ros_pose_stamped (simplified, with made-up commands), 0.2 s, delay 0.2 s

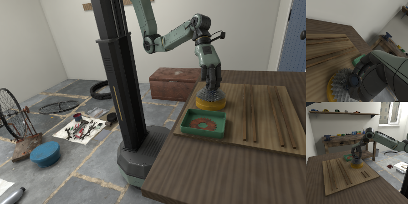R 519 -292 961, -1 0 -100, 39 -92 0, 45, tips 18 24 148, 31 87 150, 8 88 150, -13 50 72. Base. Camera 598 -1046 1298, -38 79 -48, 92 37 -12
pose: {position: {x: 0.5194, y: -0.2920, z: 0.9605}, orientation: {x: -0.980, y: -0.198, z: 0.003, w: 0.002}}
gripper: {position: 0.0446}
thumb: {thumb_x: 0.0184, thumb_y: 0.0239, thumb_z: 0.1484}
index: {index_x: 0.0308, index_y: 0.0869, index_z: 0.1498}
middle: {middle_x: 0.0082, middle_y: 0.0883, middle_z: 0.1498}
ring: {ring_x: -0.0134, ring_y: 0.0496, ring_z: 0.0720}
base: {forward: 0.0000, left: 0.0000, turn_left: 0.000}

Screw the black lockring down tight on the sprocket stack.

pose: {position: {x: 0.5192, y: -0.2926, z: 0.9612}, orientation: {x: -0.893, y: -0.451, z: 0.001, w: 0.003}}
gripper: {position: 0.0449}
thumb: {thumb_x: 0.0193, thumb_y: 0.0238, thumb_z: 0.1484}
index: {index_x: 0.0308, index_y: 0.0870, index_z: 0.1499}
middle: {middle_x: 0.0082, middle_y: 0.0885, middle_z: 0.1499}
ring: {ring_x: -0.0134, ring_y: 0.0481, ring_z: 0.0788}
